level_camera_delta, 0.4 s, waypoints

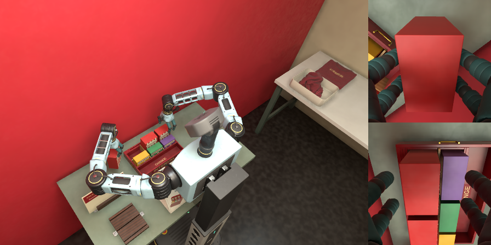R 10 1371 1060, 1 100 0, 65 0 -76, 77, tips 19 -47 131, 19 47 131, -19 47 131, -19 -47 131. L -292 1374 845, 0 100 0, -100 0 7, 51, tips 19 33 131, 19 -34 131, -19 -34 131, -19 34 131. Base. Camera 1548, 7 78 62, 100 -9 0

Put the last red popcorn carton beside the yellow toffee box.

R500500500500500500501t500500500i500500500m500500500r500500500 L563475554500555499485t500495500i500509499m500508499r500493499 B500500500
